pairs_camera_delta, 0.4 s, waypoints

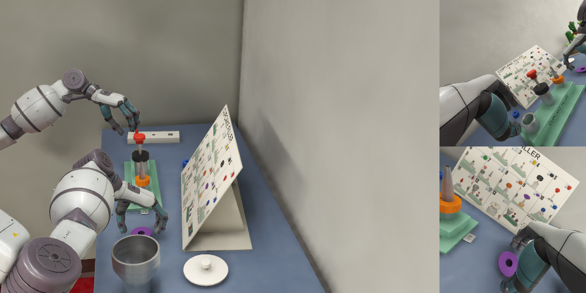R -236 239 1440, -3 89 46, 99 -4 14, 79, tips 21 8 153, 34 107 155, 9 108 155. L -344 -68 1778, 41 87 29, -86 27 43, 37, tips 21 -29 153, 34 -86 155, 9 -86 155. Base. Camera 914, 3 -89 -45

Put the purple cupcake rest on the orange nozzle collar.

R: position x=+0 y=+16 z=+8 rotation rx=+0.2 ry=+0.0 rz=+0.0 grip=+1 thumb thumb_x=+0 thumb_y=+0 thumb_z=+0 index index_x=+0 index_y=+0 index_z=+0 middle middle_x=+0 middle_y=+1 middle_z=+0 | L: position x=+0 y=+0 z=+0 rotation rx=-0.2 ry=-0.4 rz=+0.2 thumb thumb_x=+0 thumb_y=+1 thumb_z=+0 | base forward=+0 left=+0 turn_left=+0.0
